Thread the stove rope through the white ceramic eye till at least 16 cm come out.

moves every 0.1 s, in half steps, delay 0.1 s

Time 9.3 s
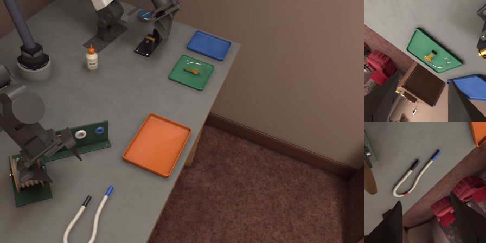C547 R461671366565572474569460560075 L514673504559574469506535594075

hold
R502500499503502501500 L502498490500504500500
R505502497509504504494 L503494476502508499500
R513504495521510509500 L505490445501518497500
R524506494535518515492 L508482408502530495497
R534506491551526520500 L510468368500542491500
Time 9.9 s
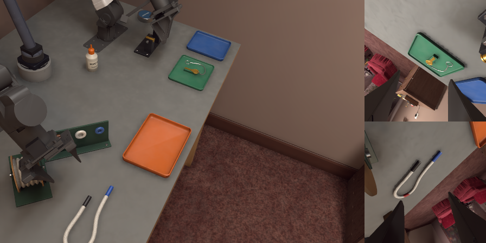C547 R462672365563574475571460558063 L513674501556576467510533594072

R538508491563534526493 L510458334497550486500
R537514494573542532500 L498456311495552482500
R535522497579546535494 L478464299495554482497
R533530503581550539500 L457474299493552483500
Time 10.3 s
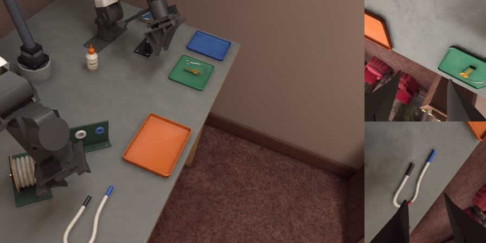C547 R469673362552584486581456539050 L510672479546576454536531588069

R528534506580552541493 L440488304494548485500
R528538506581556546500 L425498315493544486500
R531540507582558547494 L410506326491542487496
R528540506578560549500 L396514338489540488500
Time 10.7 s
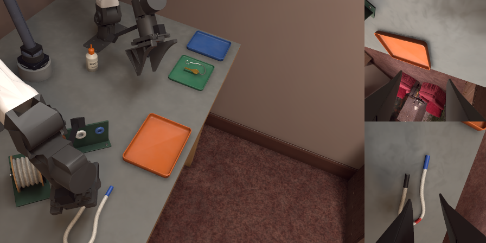C547 R476678359536593506593463508037 L499672453534575443561529574065

R523538506575558549500 L384520344487538489500
R515532508565552542500 L370524347485538490500
R509522509553542536500 L360528350485536490497
R503512510539532527500 L360526363484534491500
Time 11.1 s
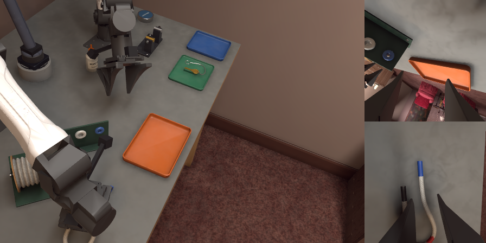C547 R481685358522594527596484478037 L480678433522573436577527558062

L369520379483528493500
R501496506 L391512401482520496500
R501496502 L416502422485514497500
L447496442
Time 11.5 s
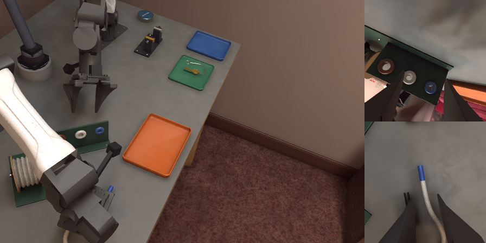C547 R481685359517592535595494469037 L460684419512571430586527542062

L471490459
L489490470490498498500
hold
hold
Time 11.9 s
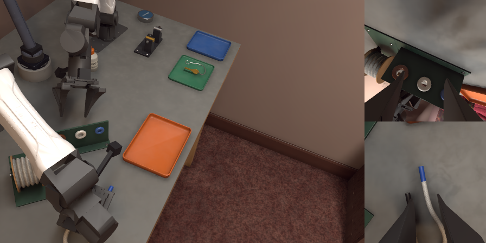C547 R481685360517592536595495468037 L455684416510569428588528539062

R503516501505502502500
R502534508506498499496
R500554513506494499500 L498496483
R500574518506492499500
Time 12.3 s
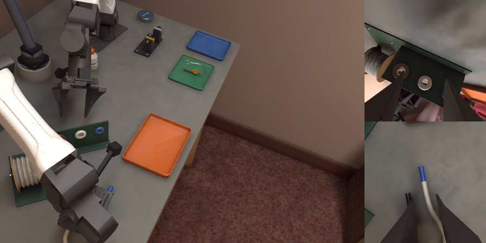C547 R481685360517592536595495468033 L455683415511568427588528539062

R500582518507494501500
R506578515507498501495
R512562510504500500500
R515546510
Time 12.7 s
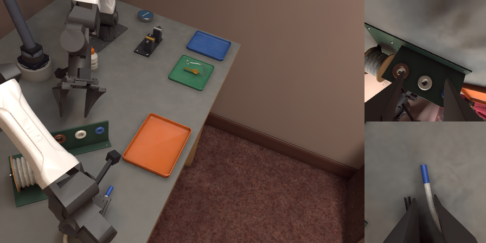C547 R480694361515591538595497469028 L455683415511568427588528539062

R515534510
R511528512
hold
R505524513
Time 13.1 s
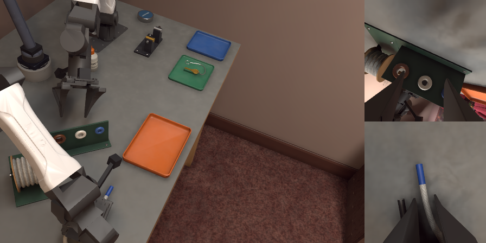C547 R481697361516591537595495470028 L455683415511568427588528539062

hold
R503520514506502503472
hold
R503520514
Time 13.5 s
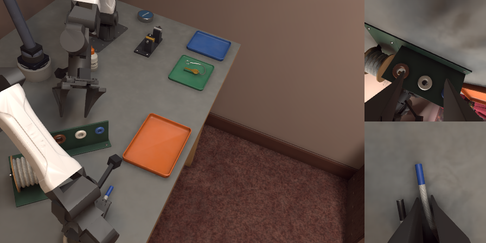C547 R481697361516591537595495470009 L455683415511568427588528539062

hold
hold
hold
R501486506504498495500
R497454504501494488500
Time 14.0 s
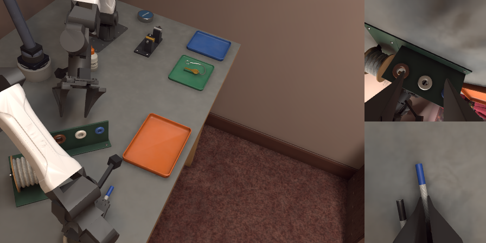C547 R481697361516591537595495470008 L455683415511568427588528539062

R489438513503488485500
R479426525507480478500
R477422534506470468500
R478428539505462459500
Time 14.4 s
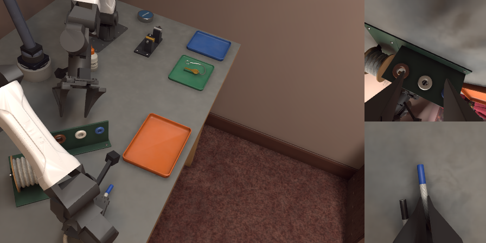C547 R481694362519591538596492473008 L455683415511568427588528539062

R475444543506458456500
R475456543506454456500
R479466545506454456500
R480468549507452453500
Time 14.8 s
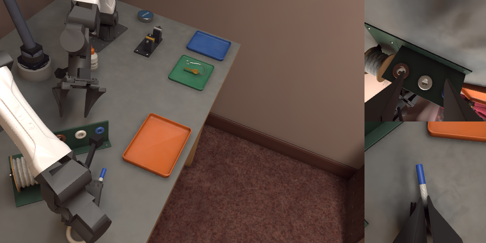C547 R477687367525586544597478489008 L455683415511568427588528539062

R481468550507452453500
R481470550506452452500
R481470550506454452500
R480472551506454452500
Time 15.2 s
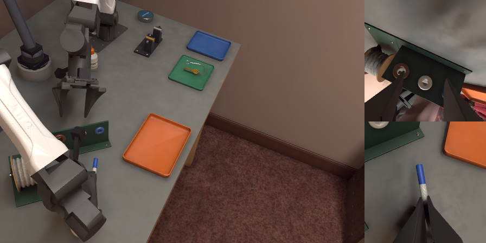C547 R474686373528580553593463506008 L455683415511568427588528539062

R481474555505454450500
R482476557503456451500
R485478558503462458500
R488480554502472465500
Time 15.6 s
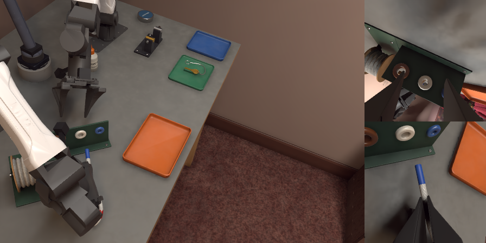C547 R470685380530573561583449521008 L455683415511568427588528539062

R492482545500484475500
R498484535502494483500
R501484524
hold
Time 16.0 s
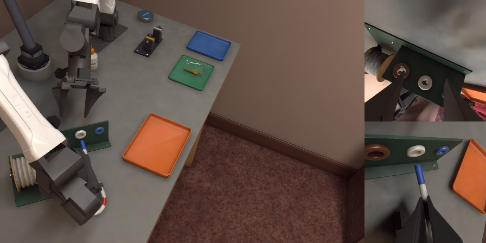C547 R468684386530570564578443526008 L455683415511568427588528539062

hold
hold
hold
hold
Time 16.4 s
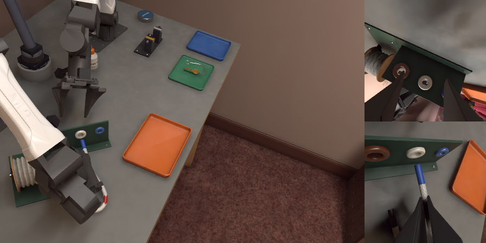C547 R468684386531570564577442526008 L455683415511568427588528539062

R506482515 L508496476493494499497
R504480520502502495500 L515496465491492500490
R501478527 L521498455490490498500
R499478532 L527502448492488497493
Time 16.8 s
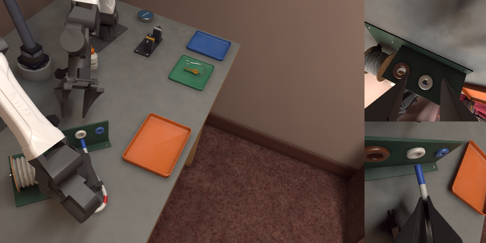C547 R468684387531570564577442526008 L455683414511567427588528539052

R496482536 L527504445492488497500
R495486537 L531508447495488498494
R494488539 L528512458500494500500
R493490542 L523518470505500502493
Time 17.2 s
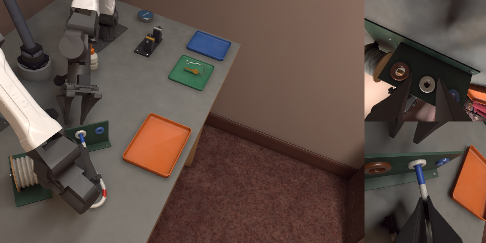C547 R466683391531570564577442526008 L457685409513566427587528541039

R494490544 L517516477507502501500
R495488546 L513514482507504501496
R496488543 L510514488
R495486539
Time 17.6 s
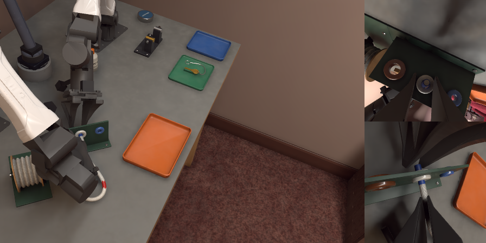C547 R464683396531570564577442526008 L459685406514567427586528542028

R499488532
R500488525 L507512496
hold
R505488513
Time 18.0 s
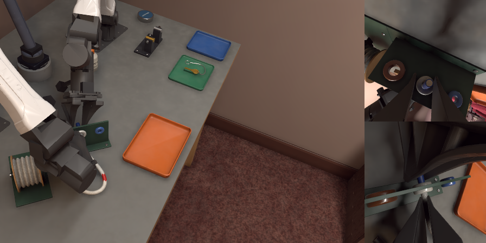C547 R463683400531570564577442526008 L459686405513568427587527541028

hold
hold
hold
L508500507503502501500
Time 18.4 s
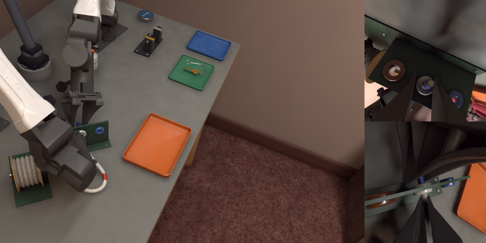C547 R463683400532570564577442526008 L459686405513568427587527541028

L508492516
L511488521503504501500
L512488523
hold
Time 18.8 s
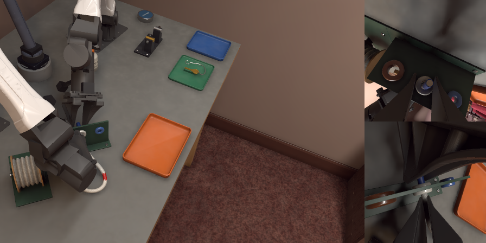C547 R463683400532570564577442526008 L460686406513568428587528541028

hold
L504486516500502500500
L503488514500502500472
hold
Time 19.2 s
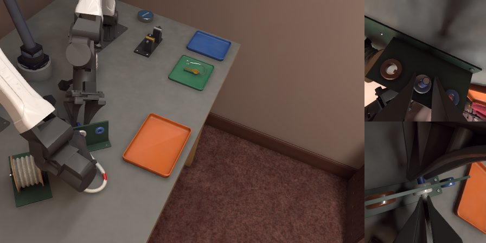C547 R463683400532570564577442526008 L460686406513568428587527541028

L504490512
hold
hold
hold
R503488510503500494518
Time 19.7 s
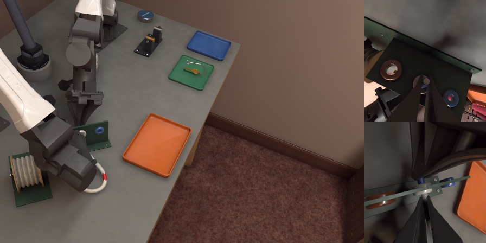C547 R463683400532570564577442526008 L460686407512568428587528541009

hold
hold
hold
R504488507503500496504 L501490515501502497500
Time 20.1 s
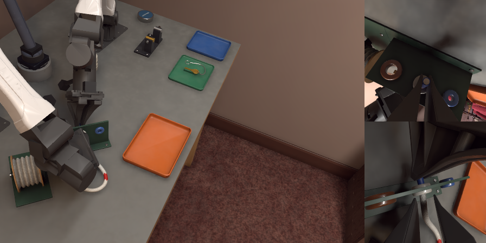C547 R463683400532570564577441526026 L460686407512568428587528541009

R503484501501500497500 L500492525503502494500
R507474492499500498500 L492494545506504490500
R509460479 L484498569509508486500
R516442467495502494504 L477500598512510480500
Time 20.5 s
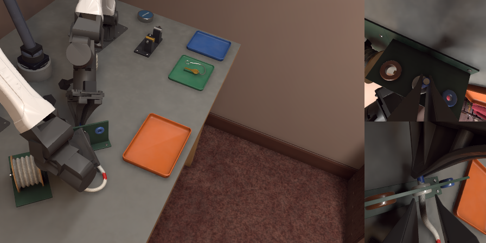C547 R463683400532570564577442525030 L460686408512569428588527540009

R519430458490502489500 L469502622515514476500
R517426455486502487505 L465508636516518474500
R511422456484502483500 L467514639516518471500
R508420460482502482500 L474520631515518472500
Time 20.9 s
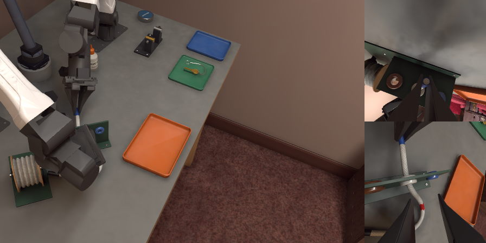C547 R467675395536570562575439526039 L455687423513571431592518536009

R505424463480500483500 L479524610508516473500
R500438470482500487500 L484528590505514475500
L490528571504512478500
L494524548501510481500
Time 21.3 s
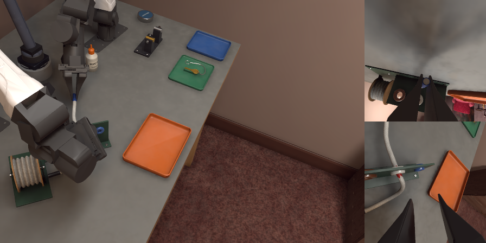C547 R469665390542571557570435529039 L450691440514574435596506528009

L497514529
L500506513496504488500
L503500505
L503496501
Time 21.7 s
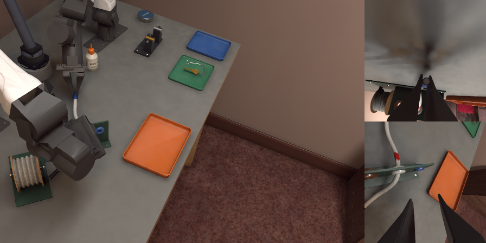C547 R468665390541572556571436530039 L449696446517576437597500525009

hold
hold
hold
hold
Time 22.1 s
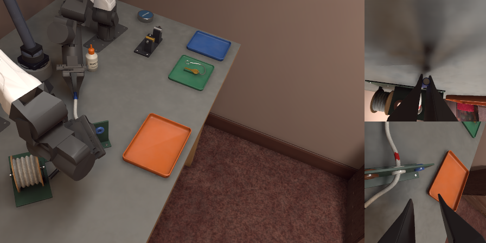C547 R468665390541572556571436530039 L450696446517575436597499526009

hold
hold
L500494500
hold
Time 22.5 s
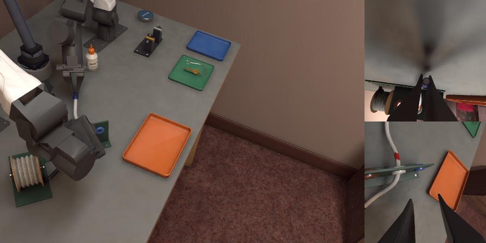C547 R468665390541572556571436530039 L450696445517575436597499526009

hold
hold
hold
hold
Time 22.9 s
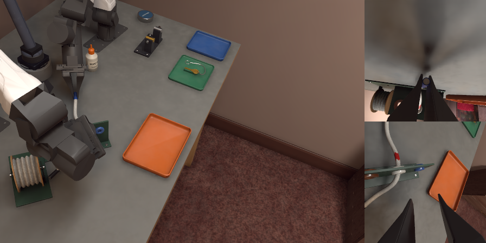C547 R468665390541572556571436530039 L450696445517575436597499526009

hold
L500494500495502496521
hold
hold
